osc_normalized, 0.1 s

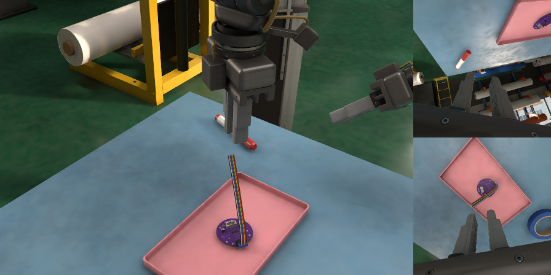R 683 -259 201, 0 0 -100, 97 24 0, 17. L 580 -54 141, -33 -72 -61, 64 -65 42, 24. Camera 1177 -363 548, -81 10 -58, 13 99 0

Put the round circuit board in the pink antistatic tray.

done
